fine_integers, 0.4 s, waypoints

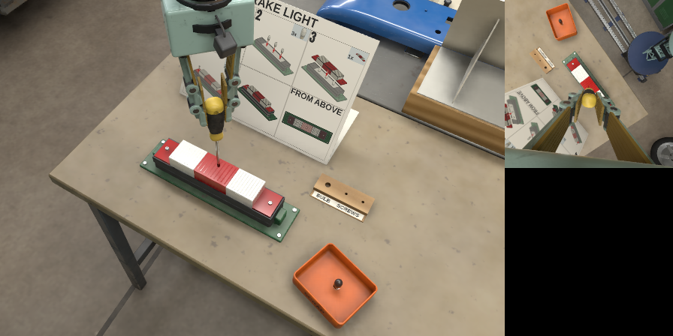R 721 -198 272, 0 -2 -100, -71 71 -1, 31. Camera 286 -509 890, 49 26 -83, 51 -86 3
72121,-19773,27193,11988,-28932,214,3061

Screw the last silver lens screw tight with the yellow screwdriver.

72018,-14209,27281,21165,-23125,139,2264
